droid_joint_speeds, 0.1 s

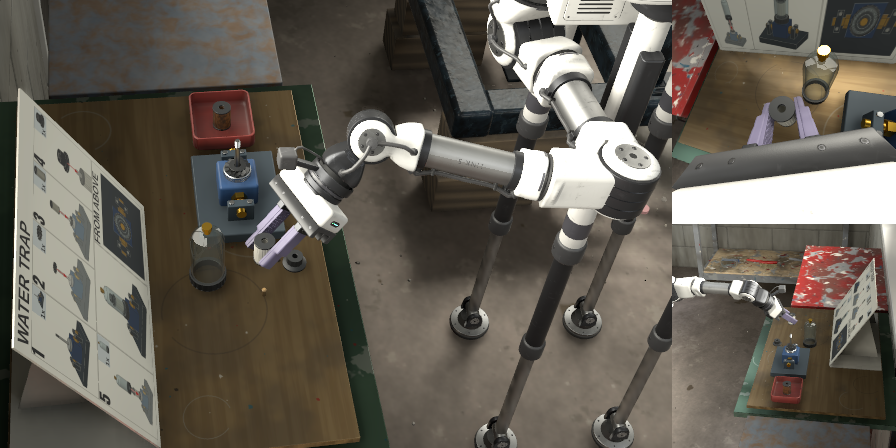R joints -105 94 80 116 115 61 -46, 687 386 107, 67 34 -67, 45 -89 0, 28. Torso joints 594. Base. Camera 768 1371 1338, -12 -64 -76, -99 9 7

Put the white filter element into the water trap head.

[0.12, 0.40, -0.27, 0.14, -0.31, 0.20, -0.31, 0.85, -0.002, 0.000, 0.000, 0.00]
